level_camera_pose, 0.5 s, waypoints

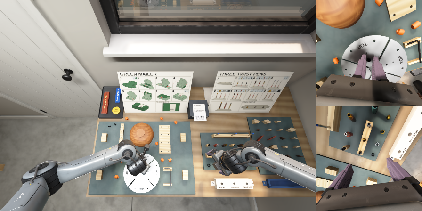R 299 822 3, 0 100 0, 51 0 -86, 94. L -90 874 -10, 0 100 -1, 82 0 -57, 20. Base. Head 0 69. Camera 1812, 0 93 36, 100 0 0
R575705251500600500551500414094 L477718247500600499582500443020 B500500500 E500500

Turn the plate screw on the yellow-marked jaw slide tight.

R575706251 L477718247500600500588500548020
